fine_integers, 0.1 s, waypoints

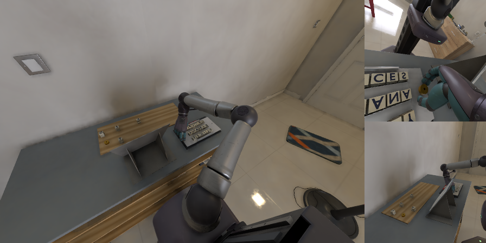R 434 -152 792, 0 0 -100, -76 65 1, 36, tips 15 21 124, 24 72 125, 6 72 125, -10 40 66, -21 39 59. Base. Head -31 44. Camera 12 110 1410, 61 -36 -70, -51 -86 0
43415,-15180,79219,13055,-28552,-97,3604,1476,2095,12388,2382,7189,12498,637,7209,12478,-963,4005,6566,-2149,3879,5944,0,0,0,-5367,7758

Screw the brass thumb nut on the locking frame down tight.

43373,-15030,79046,12953,-28595,-87,2690,1476,2488,12388,2383,6618,12500,635,6639,12481,-965,4005,6569,-2126,3883,5931,8,-29,1,-5313,7748
